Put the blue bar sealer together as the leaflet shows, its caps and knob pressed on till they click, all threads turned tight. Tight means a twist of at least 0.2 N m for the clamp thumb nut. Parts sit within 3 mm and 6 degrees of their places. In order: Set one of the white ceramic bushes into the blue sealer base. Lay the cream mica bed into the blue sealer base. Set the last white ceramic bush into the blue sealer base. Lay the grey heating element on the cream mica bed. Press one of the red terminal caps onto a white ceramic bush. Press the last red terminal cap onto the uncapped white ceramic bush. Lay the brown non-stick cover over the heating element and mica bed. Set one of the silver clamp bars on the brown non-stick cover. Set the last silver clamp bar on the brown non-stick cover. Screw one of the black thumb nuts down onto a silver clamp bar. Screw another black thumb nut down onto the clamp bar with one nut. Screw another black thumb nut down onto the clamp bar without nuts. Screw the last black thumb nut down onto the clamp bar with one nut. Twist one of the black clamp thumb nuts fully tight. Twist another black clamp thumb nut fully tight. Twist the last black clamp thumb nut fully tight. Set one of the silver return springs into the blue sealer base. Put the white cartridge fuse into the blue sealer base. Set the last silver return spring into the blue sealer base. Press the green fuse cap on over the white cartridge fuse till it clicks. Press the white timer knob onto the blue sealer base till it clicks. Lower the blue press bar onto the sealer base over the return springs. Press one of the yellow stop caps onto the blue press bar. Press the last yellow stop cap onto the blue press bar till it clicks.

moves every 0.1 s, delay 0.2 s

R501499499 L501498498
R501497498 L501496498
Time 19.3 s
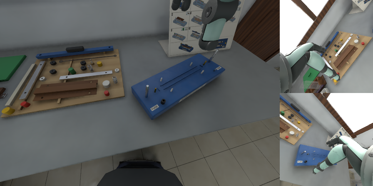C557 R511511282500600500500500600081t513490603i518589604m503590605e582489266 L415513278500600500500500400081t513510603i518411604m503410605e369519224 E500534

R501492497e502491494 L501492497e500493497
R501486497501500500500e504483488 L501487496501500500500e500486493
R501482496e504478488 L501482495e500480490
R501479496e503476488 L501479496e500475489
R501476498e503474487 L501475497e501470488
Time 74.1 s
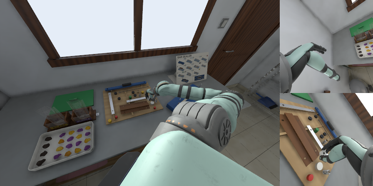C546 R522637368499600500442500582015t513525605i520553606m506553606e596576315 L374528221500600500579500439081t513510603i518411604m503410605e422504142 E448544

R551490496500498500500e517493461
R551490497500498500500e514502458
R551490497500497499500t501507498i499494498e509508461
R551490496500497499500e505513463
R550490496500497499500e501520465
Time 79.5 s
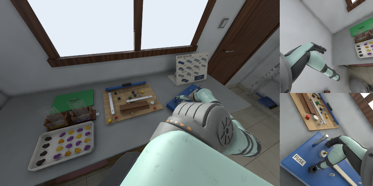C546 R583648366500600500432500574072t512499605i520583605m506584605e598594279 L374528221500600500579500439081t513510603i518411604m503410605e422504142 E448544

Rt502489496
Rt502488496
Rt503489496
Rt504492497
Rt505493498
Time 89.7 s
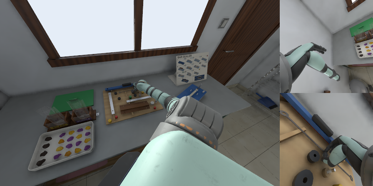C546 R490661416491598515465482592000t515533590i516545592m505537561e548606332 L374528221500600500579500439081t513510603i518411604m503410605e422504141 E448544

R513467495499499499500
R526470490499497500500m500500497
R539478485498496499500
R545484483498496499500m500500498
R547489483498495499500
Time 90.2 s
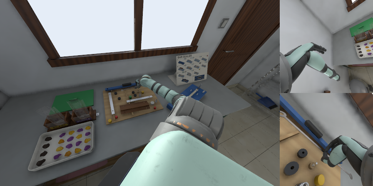C546 R499648413491599514463484591000t515533590i516545592m505537557e558602332 L374528221500600500579500439081t513510603i518411604m503410605e422504141 E448544

R547491482498495499500
R547491482498495499500
R548490482498495498500
R548490482497495498500
R548491482497495499500
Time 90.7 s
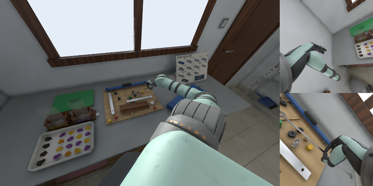C546 R524643403493599510454488588000t515533590i516545592m505537555e582589324 L374528221500600500579500439081t513510603i518411604m503410605e422504141 E448544

R547491482498495499500
R547490482498495498500
R547490483498496498500
R547491483498496498500
R547491482498495498500
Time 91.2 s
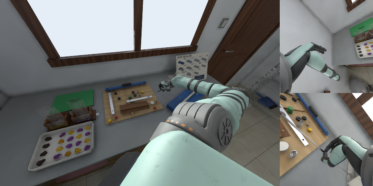C546 R551638394495600505445493584000t515533590i516545592m505537555e597571314 L374528221500600500579500439081t513510603i518411604m503410605e422504141 E448544

R546491482498495498500
R545491482498495498500
R542492484499495498500e506507477
R537493486499496498500e503512480
R526494490e501510488
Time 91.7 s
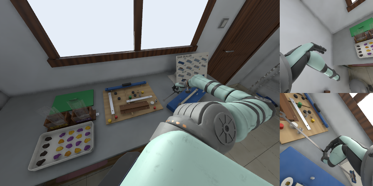C546 R577634384498600501438498578000t515533590i516545592m505537555e605569300 L374528221500600500579500439081t513510603i518411604m503410605e421504142 E448544

R515496494499498499500
R506498497499499499500
hold
R499498500
hold
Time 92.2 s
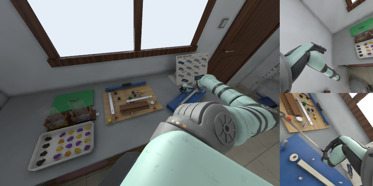C546 R587632381500600500435500576000t515533590i516545592m505537555e605572294 L374528221500600500579500439081t513510603i518411604m503410605e421504142 E448544

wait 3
R499499500
hold
R499498500
R499498500
hold
B498497500
B491486501
B483473501
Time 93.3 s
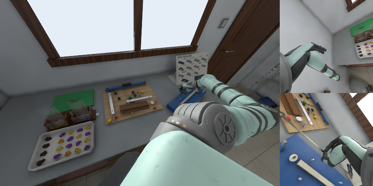C546 R587632381500600500435500576000t515533590i516545592m505537555e605572294 L374528221500600500579500439081t513510603i518411604m503410605e422504142 E448544

Rt501503498m500500499 B477463502
B476460502
B478465502
B484475501
hold
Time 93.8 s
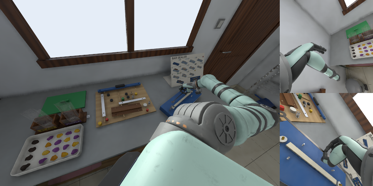C546 R587633381499600500435500576000t515532590i516545592m505537554e602572293 L375527221499600500579500439081t513510603i518411604m503410605e418503141 E448544

hold
hold
hold
hold
hold
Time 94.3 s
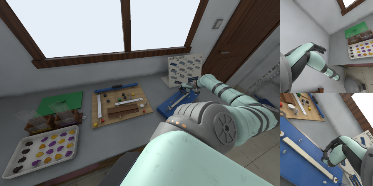C546 R587631381501600500435500576000t515532590i516545592m505537554e608571295 L373529221501600500579500439081t513510603i518411604m503410605e423505142 E448544

hold
hold
hold
hold
R498503498
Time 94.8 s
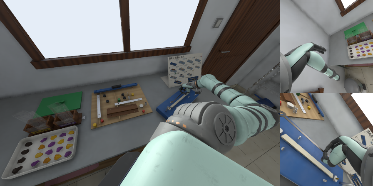C546 R586633381499600500435500576000t515532590i516545592m505537554e604572294 L374528221500600500579500439081t513510603i518411604m503410605e420504141 E448544

R501512497
R502521498 L502498501
R501525499
R500520499
R499510499
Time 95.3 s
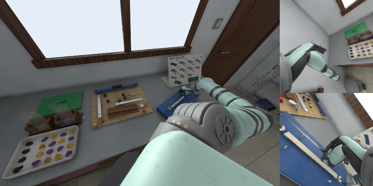C546 R587640380500600500435500576000t515532590i516545592m505537554e604576294 L374528221500600500579500439081t513510603i518411604m503410605e421504142 E448544

R499504499
hold
hold
hold
hold
hold
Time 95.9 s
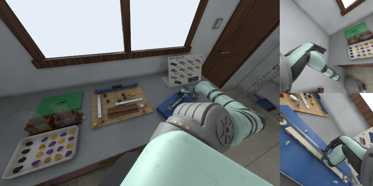C546 R587645380500600500435500576000t515532590i516545592m505537554e603580294 L374528221500600500579500439081t513510603i518411604m503410605e422504142 E448544

hold
R500498499
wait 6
R500499500500501499500
R501500499500502499500
R502501498500502500500
R502502498500502500500
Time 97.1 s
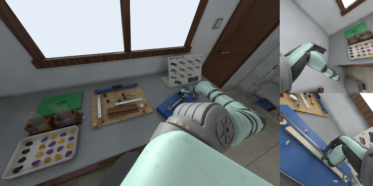C546 R588645380500600500436500577000t515532590i516545592m505537554e603580294 L374528221500600500579500439081t513510603i518411604m503410605e422504142 E448544

R501505499501502499500
R500507500
R499507500500500500500
R499506499
hold
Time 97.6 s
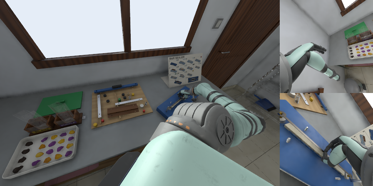C546 R589648379501600501438500579000t515532590i516545592m505537554e602582293 L374528221500600500579500439081t513510603i518411604m503410605e422504142 E448544

hold
hold
hold
R500499500
hold
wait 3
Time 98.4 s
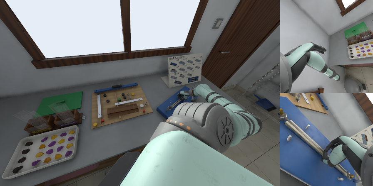C546 R589650379501600500438500579000t515532590i516545591m505537554e602583294 L374528221500600500579500439081t513510603i518411604m503410605e422504142 E448544

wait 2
Rt501502499i500498499
R499498500t500499500i500499500
Ri500501500
Rt500498500i500502500
Rt500497500i500503500
Rt500497500i500504500
Rt500495500i499506500m500500503
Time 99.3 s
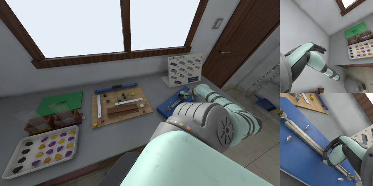C546 R588650379501600500438500579000t515531590i516546592m505537554e602583294 L374528221500600500579500439081t513510603i518411604m503410605e422504142 E448544

Rt500497500m500500505
Rm500500505
Rm500500505
R500498499m500500504
Rm500500502
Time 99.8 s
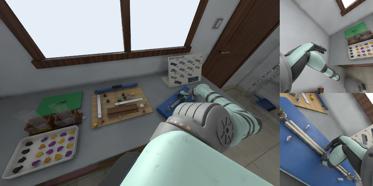C546 R588650379501600500438500579006t515527590i515552592m505537559e602583294 L374528221500600500579500439081t513510603i518411604m503410605e422504142 E448544

R499494500m500500502
R499488500m500500501
R493484497500501500500
R481482494500503500500
R477485493500503500500
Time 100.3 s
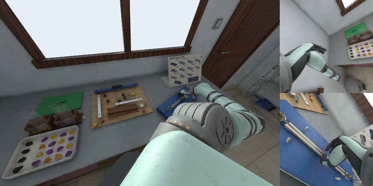C546 R588647379501600500438500579006t515526590i515552592m505537562e602581293 L374528221500600500579500439081t513510603i518411604m503410605e422504142 E448544

R480492493500502501500
R487497496
R494499499500501500500
hold
hold
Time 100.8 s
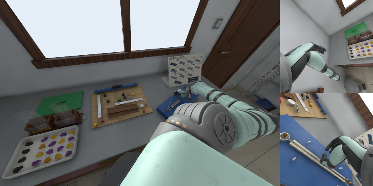C546 R579642376501600500442500581006t515526590i515552592m505537562e605575291 L374528221500600500579500439081t513510603i518411604m503410605e422504142 E448544

hold
Rt500499501i499502502
Rt500493508i499509509m500501510
Rt500481514i499521514m499510528
Rt500472513i502530511m498533540
Rt499472507i504525505m500550533
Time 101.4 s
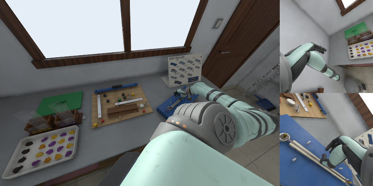C546 R579642376501600500442500581008t515525592i514555595m505536564e605575291 L374528221500600500579500439081t513510603i518411604m503410605e422504142 E448544

Rt498480500i505516499m500539517
Rt498489498i504507498m502525503
Rm501511499
hold
hold
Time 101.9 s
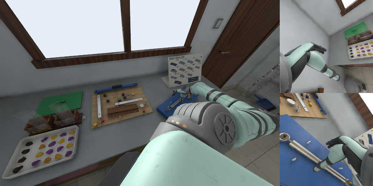C546 R579642376501600500442500581081t513492604i518587605m504583606e605575291 L374528221500600500579500439081t513510603i518411604m503410605e422504142 E448544

R494498497t500507501i501494500m500493500
R486499495500502500500t500511501i501489500m500487500e500502496
R473499492500504500500t500512501i501488500e499506495
R462498488500505500500t500512500i500489500m500488500e499506495
R455498486500506500500t500511500i500487500m500488500e498507498
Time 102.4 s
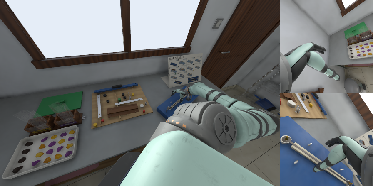C546 R576642375501600500443500582074t513495604i520582606m505583605e605576290 L374528221500600500579500439081t513510603i518411604m503410605e422504142 E448544

R451498485500506500500t500512500i500487500m500488500e495515498
R449499484500506501500t500512500i500488500m500488500e491524498
R449499484499507501500t500511500i500495500m500495500e487529501
R450498485499507500500t500505500i500495500m500495500e483532504
R450498485500507500500t500503500m500496500e480533507
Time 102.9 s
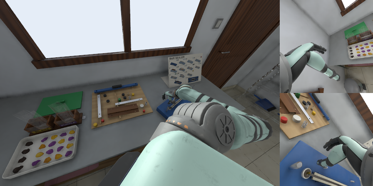C546 R552642368501600501452500588039t512512605i520563605m505565605e603583288 L374528221500600500579500439081t513510603i518411604m503410605e422504142 E448544

R450499484500507501500t500502500i500498500m500498500
R450499484500507501500t501515496i499493498m500493498
R449498485500507500500t500503500i500498500m500499500
R449498485499506500500t500499500i500501500
R450498485499506501500
